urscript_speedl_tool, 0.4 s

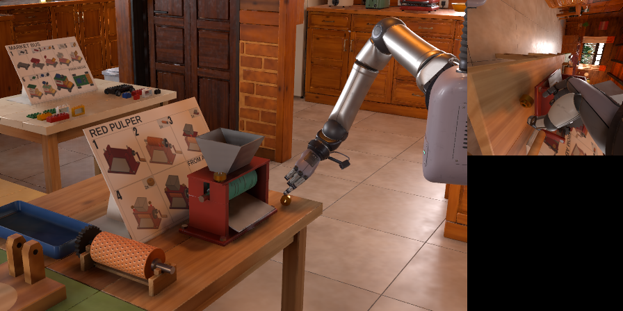R 157 606 1542, -59 78 21, -33 0 -94, 30, tips 12 10 104, 12 68 105, 5 36 62, -9 34 55. Base. Camera 656, 0 32 95, 100 -1 0

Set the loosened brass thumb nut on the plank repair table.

speedl(in_tool([-0.006, 0.001, 0.000, 0.37, 0.00, 0.50]), a=5)
rq_move(160)
set_thumb([0.000, 0.000, 0.000])
set_index([0.000, 0.000, 0.000])
set_middle([0.000, 0.000, 0.000])
set_ring([0.000, 0.000, 0.000])
set_base([0.000, 0.000, 0.000])
